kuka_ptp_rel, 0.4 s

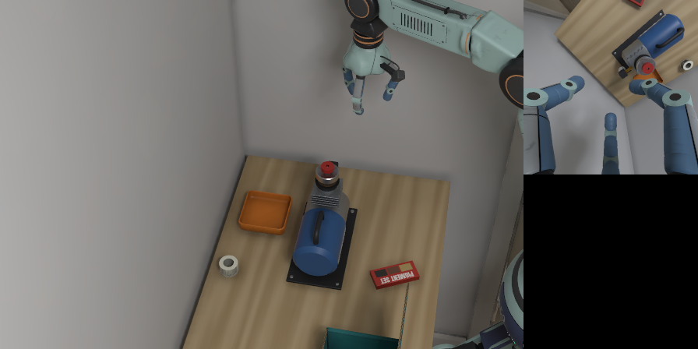R joints 50 4 83 8 86 -48, 302 -313 358, 0 0 -100, 100 -2 0, 62, tips 0 -46 147, 30 18 147, -30 18 147. Torso joints 177. Camera 665 1020 1567, -7 -69 -72, -99 15 -4

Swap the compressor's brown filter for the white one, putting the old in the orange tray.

PTP_REL {A1 -4.49, A2 1.42, A3 -1.04, A4 -0.50, A5 -0.93, A6 46.89}
GRIP(40.9)
SET_thumb({thumb_x 0.0, thumb_y 12.6, thumb_z -1.4})
SET_index({index_x -8.2, index_y -4.1, index_z -3.0})
SET_middle({middle_x 8.0, middle_y -4.1, middle_z -3.0})
